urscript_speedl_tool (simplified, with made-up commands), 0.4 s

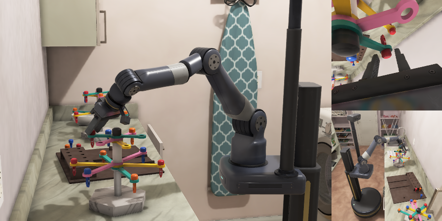R -245 363 1513, -57 76 30, -49 -3 -87, 38. Base. Camera 633, 0 19 98, 100 0 0

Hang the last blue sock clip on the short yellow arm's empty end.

speedl(in_tool([-0.051, -0.011, -0.036, 0.00, 0.00, 0.00]), a=5)
rq_move(167)
set_base([0.000, 0.000, 0.000])
